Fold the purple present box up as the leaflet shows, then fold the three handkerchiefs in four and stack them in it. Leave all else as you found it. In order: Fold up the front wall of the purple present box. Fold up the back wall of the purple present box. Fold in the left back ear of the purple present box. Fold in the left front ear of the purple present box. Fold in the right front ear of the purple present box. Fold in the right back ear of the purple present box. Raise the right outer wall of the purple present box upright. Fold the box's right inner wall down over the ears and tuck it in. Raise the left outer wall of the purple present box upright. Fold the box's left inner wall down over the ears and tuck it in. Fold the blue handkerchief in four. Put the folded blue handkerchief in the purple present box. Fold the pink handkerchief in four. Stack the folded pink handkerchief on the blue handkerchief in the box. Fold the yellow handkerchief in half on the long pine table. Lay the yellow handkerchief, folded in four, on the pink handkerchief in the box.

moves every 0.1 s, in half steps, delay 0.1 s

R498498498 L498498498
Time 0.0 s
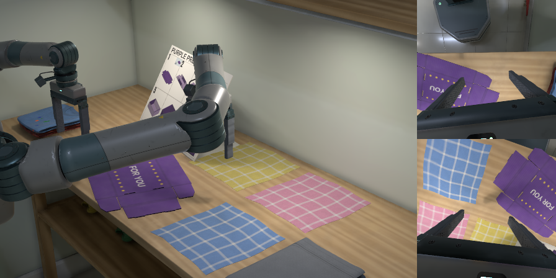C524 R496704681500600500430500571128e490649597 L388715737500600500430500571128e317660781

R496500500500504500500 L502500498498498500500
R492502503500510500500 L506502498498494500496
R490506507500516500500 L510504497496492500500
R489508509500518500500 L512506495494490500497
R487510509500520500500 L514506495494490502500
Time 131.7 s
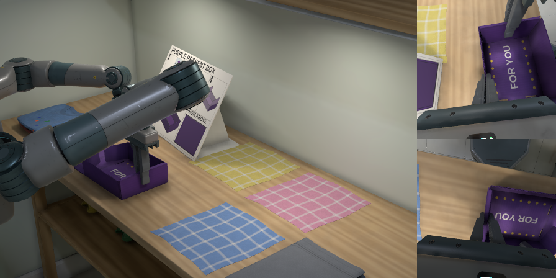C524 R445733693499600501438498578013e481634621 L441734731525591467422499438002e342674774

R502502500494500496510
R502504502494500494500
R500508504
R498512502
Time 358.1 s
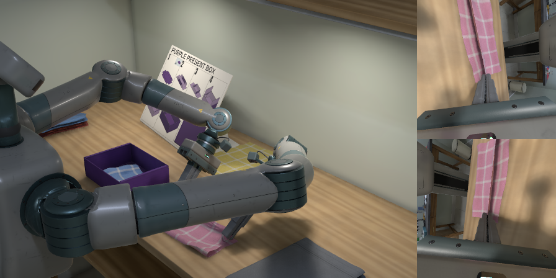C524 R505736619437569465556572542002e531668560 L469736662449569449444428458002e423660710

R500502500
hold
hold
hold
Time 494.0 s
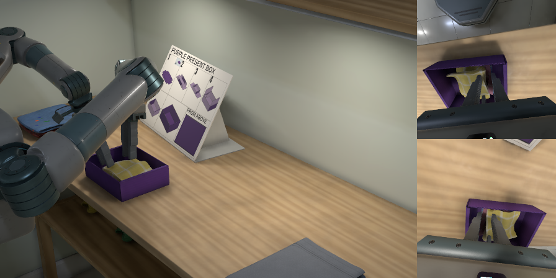C524 R432729728496598480560486421028e451643660 L417729716526597503440514579028e339648771

R500460502 L494460496
R500460502 L494458496
R502468500 L494468496
hold
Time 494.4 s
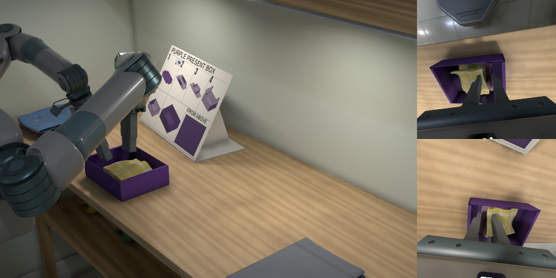C524 R432723729496598480560486421028e450641660 L416723716526596503440514579028e337646771

hold
hold
hold
hold
R508468499 L498492496
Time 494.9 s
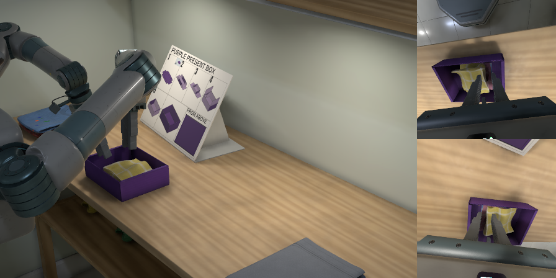C524 R433722729496598480560486421028e450640660 L415722716526597503440514579028e336645771

R520442499 L496486496e494490498
R527428490 L494482496
R530436476502500502503 L494480494
R533450462504500502500 L494480494
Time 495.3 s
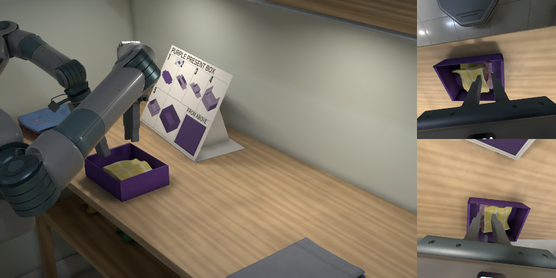C524 R435714729496598480560486421028e450637659 L415720716526596503440514579028e335643770

R541460449506500502504 L494478494
R546468437506500502500 L494478496
R551470428506500504505 L494478496
R555474418506500504500 L494480494
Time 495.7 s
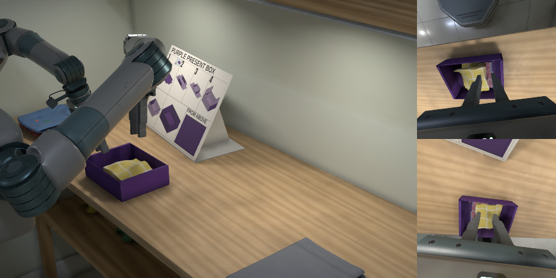C524 R442708721495598483560489421040e458630651 L414717716526596503440514579028e334642770

R558476414506500504506 L496480494
R560480410506500502500 L496480494
R560482410506500502505 L496478494
R558482410506500502500 L496478496
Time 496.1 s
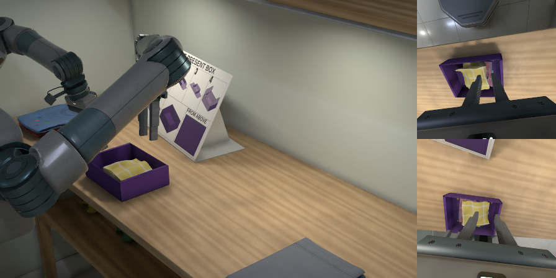C524 R451705708494599487560493420051e470625636 L413714715526596503440514579028e333640770

R556484412506500502505e556480408 L498480496
R552486416e548482411 L502484496500500502500
R551486418504500500506e540484415 L508490495500500504500
R549486419504500500500 L514494497499500508500
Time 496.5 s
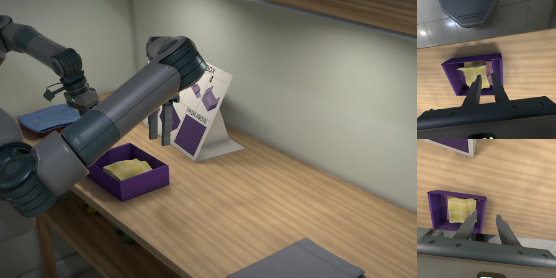C524 R460703695493599490560496420062e479621621 L413712715526597503440514579028e333639769

R549488419504500500506 L518496499499500510500
R548488417504500498500 L522494501499500512500
R546488417504500498507 L526494500501500512500
R544490415 L530494500499502514500e551484489
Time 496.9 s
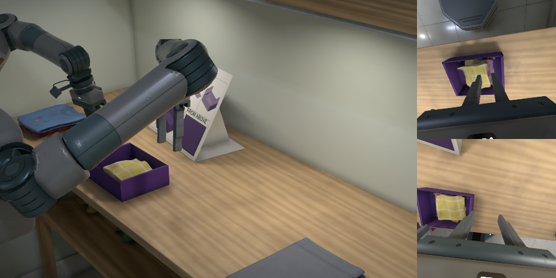C524 R468701682494600493560498420075e485619606 L416711715520598502440511579028e337637768

R544490415502500498507 L534494500499502514500
R542492415502500498500 L534494500499502516500
R542492415504500498508 L534494500499500516500
R540494413504500498500e518504407 L532494500499500516500
